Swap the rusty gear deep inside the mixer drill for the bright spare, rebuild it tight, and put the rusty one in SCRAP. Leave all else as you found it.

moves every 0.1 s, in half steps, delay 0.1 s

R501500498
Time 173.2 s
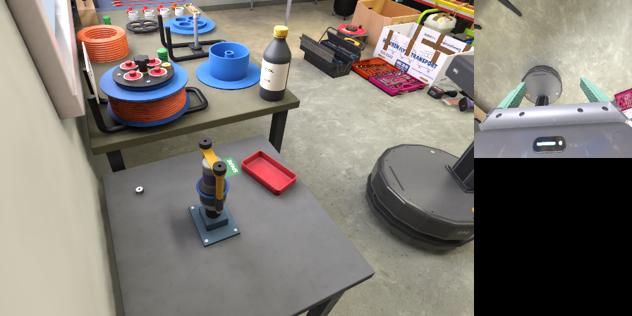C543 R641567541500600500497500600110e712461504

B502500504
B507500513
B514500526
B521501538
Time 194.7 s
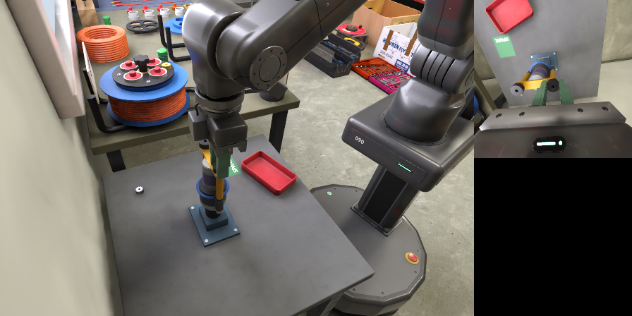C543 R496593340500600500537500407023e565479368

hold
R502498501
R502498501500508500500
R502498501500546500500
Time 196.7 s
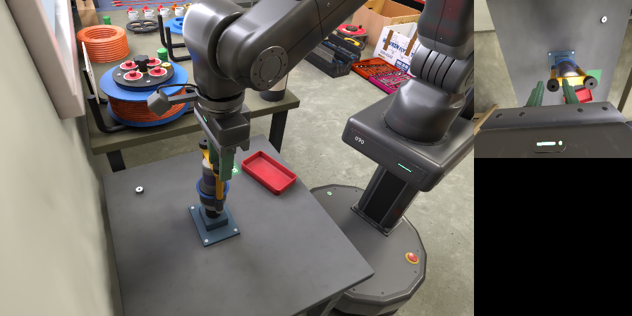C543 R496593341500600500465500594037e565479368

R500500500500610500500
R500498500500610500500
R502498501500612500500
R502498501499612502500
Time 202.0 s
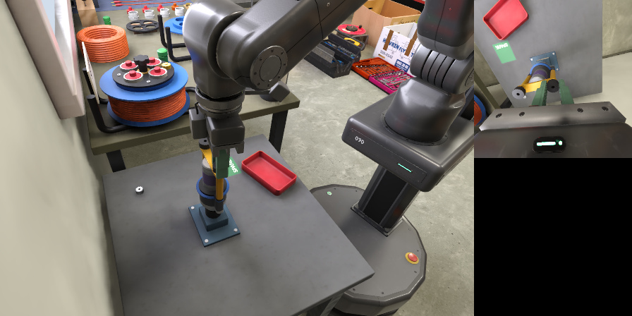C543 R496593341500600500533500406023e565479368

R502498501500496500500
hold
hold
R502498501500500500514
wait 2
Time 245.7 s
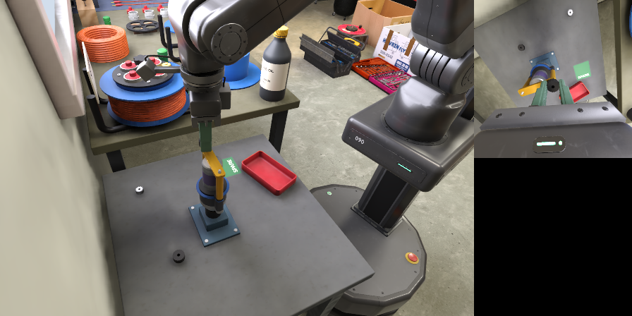C543 R488593357500600501473499596023e560479375

R500498500498388499500
R500498500498390499500
R500498500500390500500
R500498500500388500500
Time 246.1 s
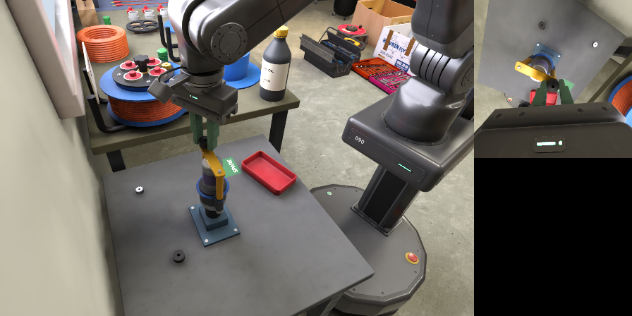C543 R488593357500600500410500544023e560479375

R500498500500388500500
R500498500500390500500
R500498500500390500500
R500498500500390500500
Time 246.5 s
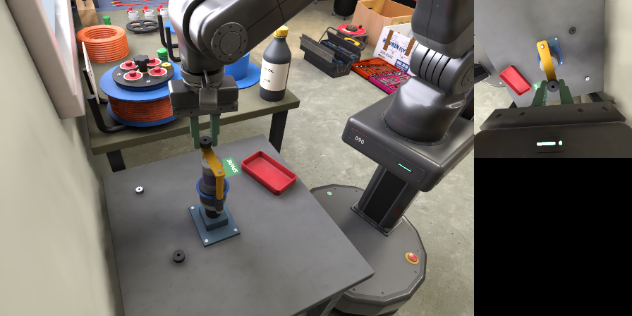C543 R488593357500600500407500463023e560479375

R500498500500390500500
R500498500500390500500
R500498500500388500500
R500498500500388500500
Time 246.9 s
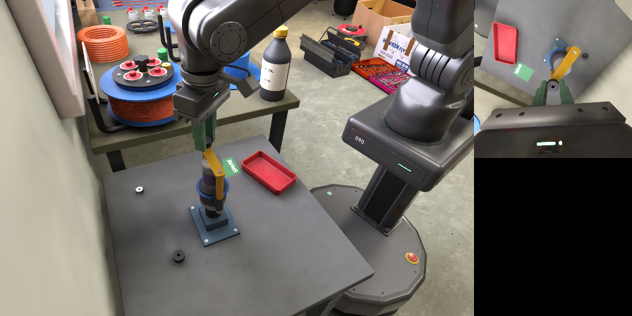C543 R488593357500600500465500406023e560479375

R500498500502398501500
R500498500502436501500
R500498500500476500500
hold
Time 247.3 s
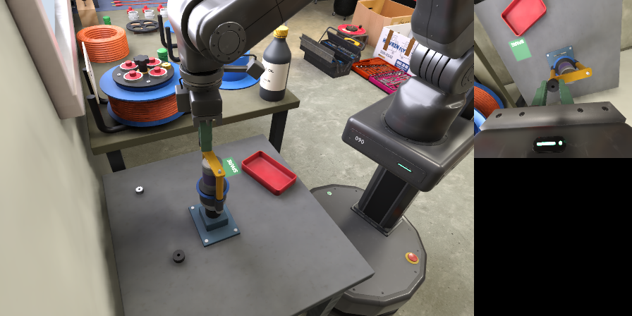C543 R488593357500600500524500403023e560479375

hold
R500498500499502502514
hold
hold
hold
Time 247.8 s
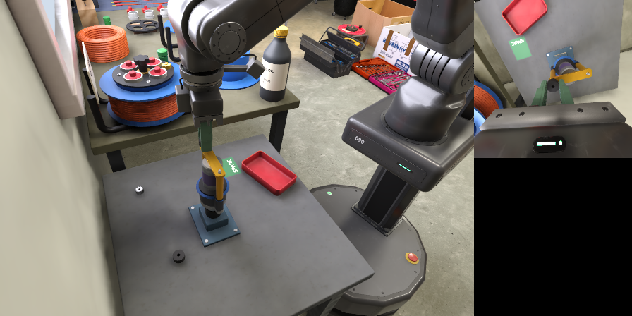C543 R488593357500600500525500403023e560479375

R503498502500508500500
R504498501500546500500
R503498500500588500500
R503498500500608500500
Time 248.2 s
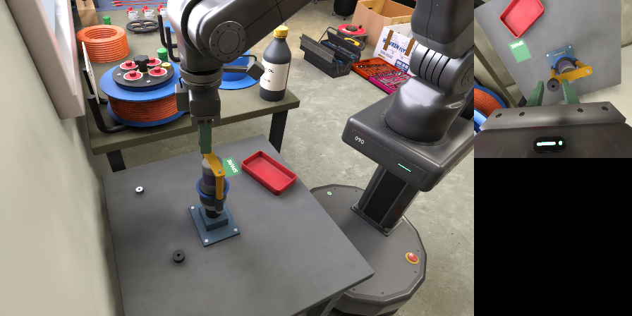C543 R488593357500600500510500401037e560479375

R502498501500610500500
R502500501500610500500
R502500501500612500500
R503498500500612500500
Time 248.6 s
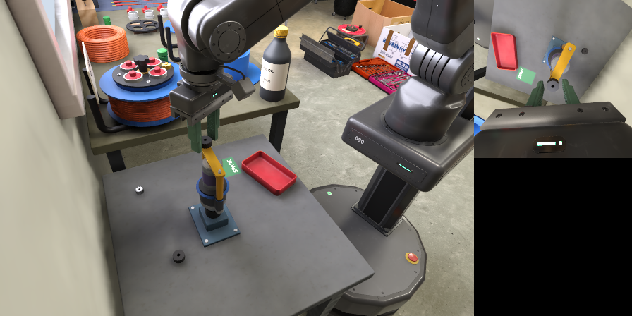C543 R488593357500600500434500425037e560479375

R503498500500610500500
R503498500500610500500
R502498501500610500500
R502498501500610500500
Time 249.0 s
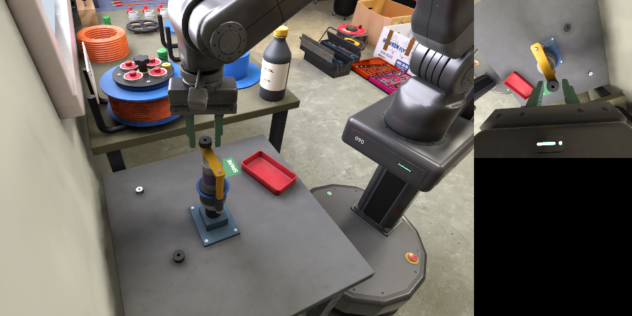C543 R488593357500600500400500499037e561479375

R502498501500612500500
R501498498500612500500
R501500498500610500500
R502500501500610500500
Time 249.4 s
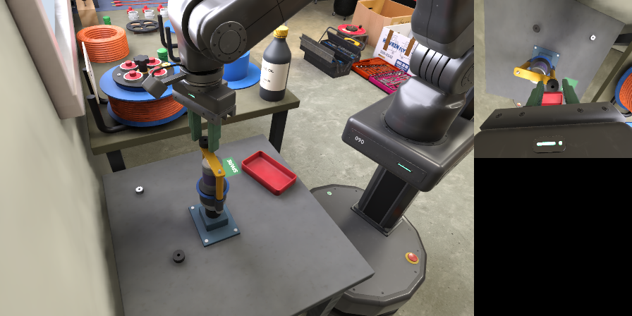C543 R488593357500600500432500574037e561479375

R502498501500610500500
R502498501500610500500
R503498500500610500500
R503498500499612502500
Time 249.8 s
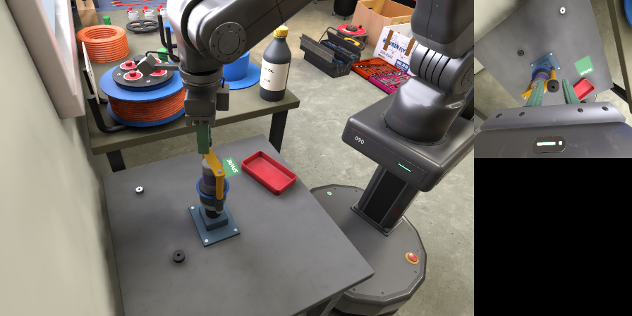C543 R488593357500600500509500600037e560479375

R502498501499612502500
R502498501500610500500
R502498501500610500500
R503500500500610500500
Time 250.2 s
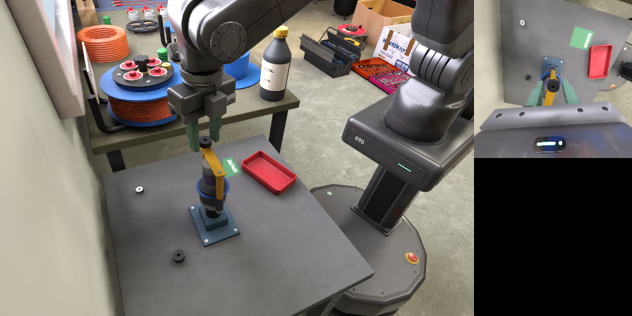C543 R488593357500600500580500560037e560479375

R503498500500610500500
R503498500499612502500
R502498501499604502500
R502498501500564500500
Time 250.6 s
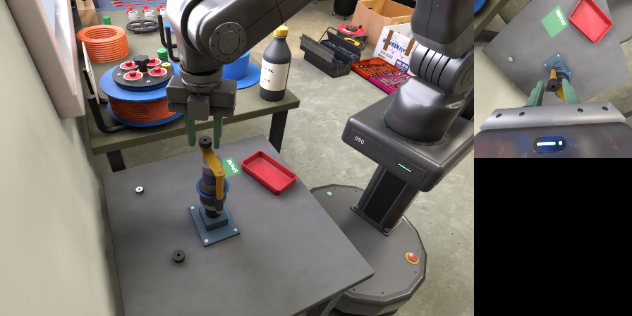C543 R488593357500600500598500481037e561479375

R502500501500522500500
hold
R503498500
hold
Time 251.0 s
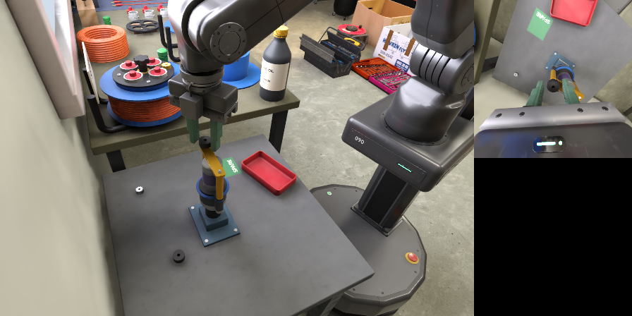C543 R488593357500600500589500454037e560479375

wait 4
R501498498500500500463
hold
R502498501
hold
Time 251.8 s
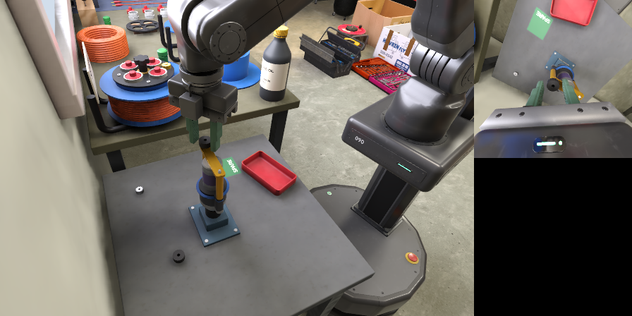C543 R488593357500600500589500454036e560479375

hold
hold
R502498501500476500500
R502498501500432500500
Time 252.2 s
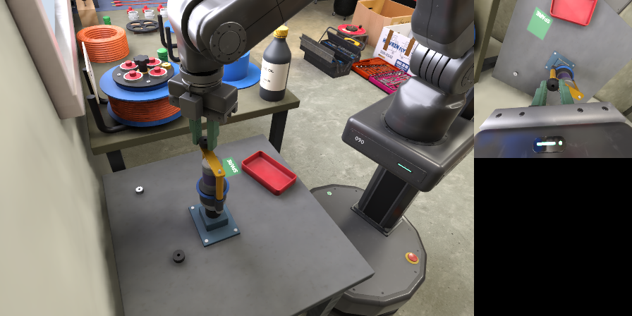C543 R488593357500600500590500456023e560479375

R502498501500400500500
R502498501500390500500
R500498503500388500500
R500498503500388500500
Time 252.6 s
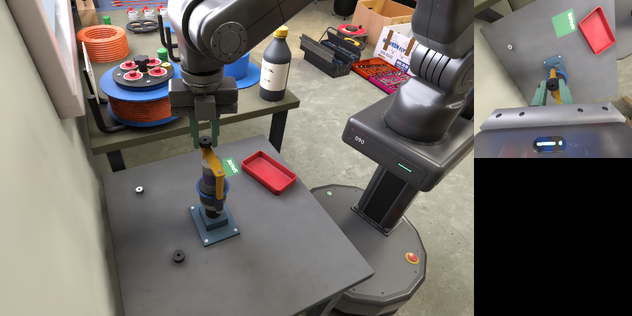C543 R488593357500600500596500527023e561479375

R499498502500388500500
R499498502500388500500
R499498502500390500500
R497498500500390500500
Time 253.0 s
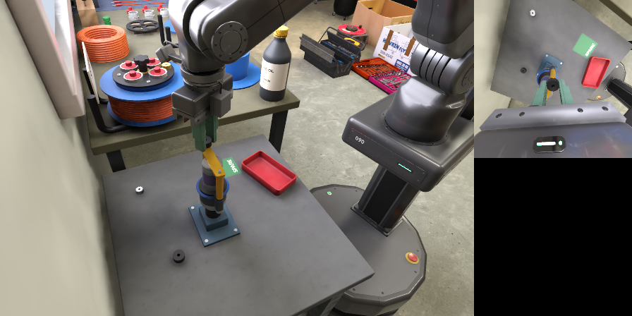C543 R488593357500600500544500590023e561479375

R497498500500388500500
R497498500499388502500
R496498499499388502500
R497498498499388502500
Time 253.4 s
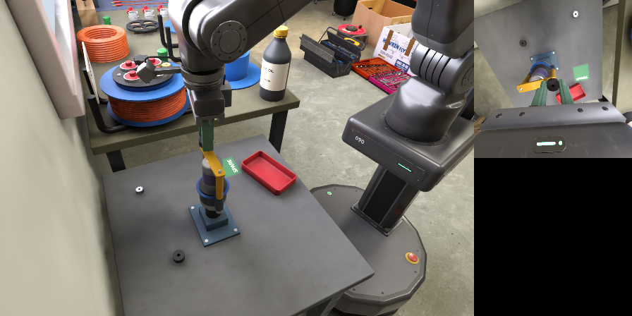C543 R488593357501600500463500593023e561479375

R497498498499388502500
R497498498499388502500
R498498496499390502500
R498498496499390502500
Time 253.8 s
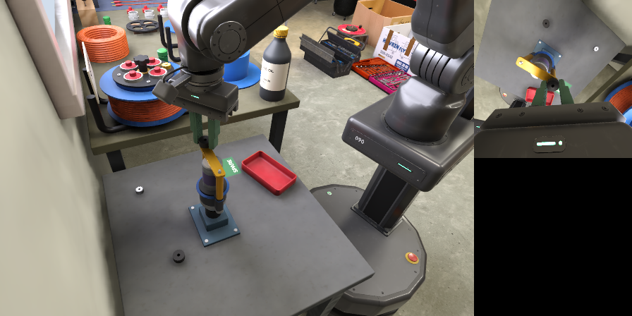C543 R488593358501600501406500535023e560479375

R498498496499388502500
R501498496499388502500
R501498496497388500500
R501498496498388499500
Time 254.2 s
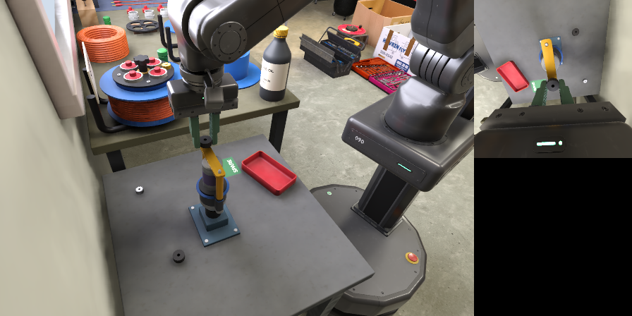C543 R488593358500600501411500454023e560479375

R502498497500388500500
R502498497500388500500
R502498497500390500500
R504498498500390500500
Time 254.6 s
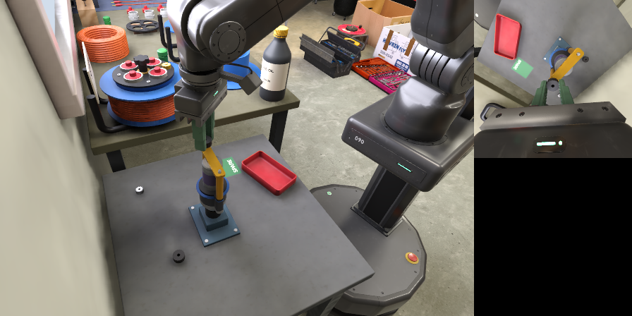C543 R487593357500600500475500403023e560479375

R504498498500414500500
R504498498500458500500
R503498500500488500500
hold
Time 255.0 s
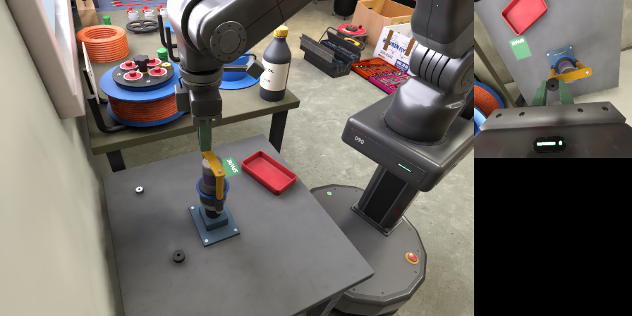C543 R487592357500600500524500403023e561479375

hold
R503498500500500500513
hold
hold
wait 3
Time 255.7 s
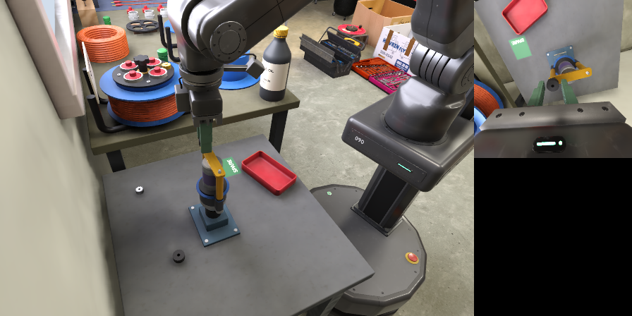C543 R488592357500600500525500403036e561479375

R503498500500526500500
R503498500500570500500
R502498501500600500500
R502500501500610500500
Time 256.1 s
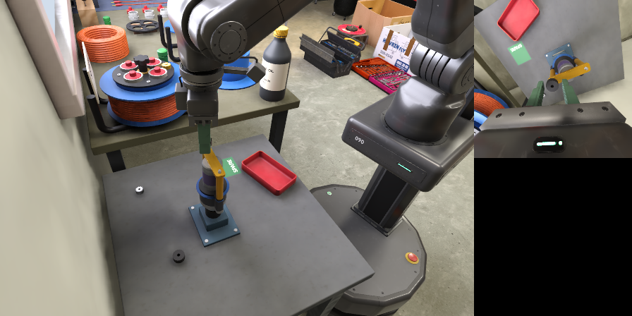C543 R488592357500600500500500400036e561479375

R502500501500610500500
R503498500500610500500
R502498501500612500500
R502498501499612502500
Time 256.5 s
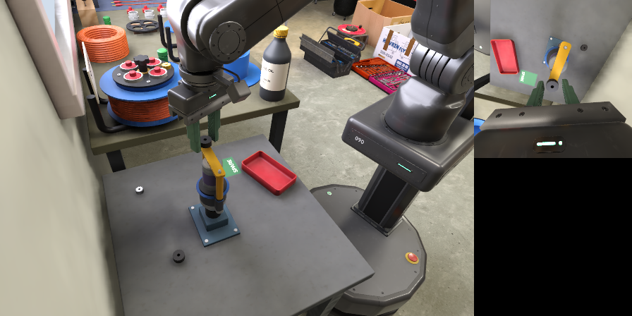C543 R488592357500600500427500432036e560479375

R502498501500610500500
R503498500500610500500
R503500500500610500500
R503498500500610500500
